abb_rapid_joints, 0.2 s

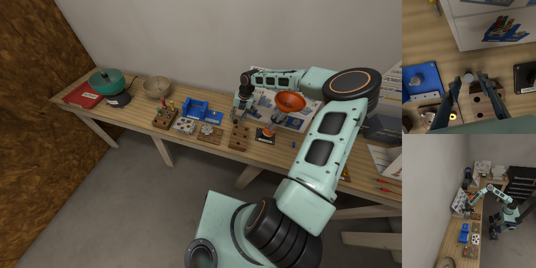R joints 22 64 57 85 -58 63 -136, 584 122 43, 0 0 -100, 7 -100 0, 48. Torso joints 353. Base. Camera -12 158 678, 54 18 -82, 32 -95 0
MoveAbsJ [21.9,64.5,57.0,85.5,-58.1,62.8,-136.2], vmax, fine, tool0;
g_MoveTo 47.6;
Set_torso [352.9];
Set_base [0.0,0.0,0.0];

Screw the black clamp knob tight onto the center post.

MoveAbsJ [21.6,65.3,56.2,85.5,-58.7,61.8,-136.1], vmax, fine, tool0;
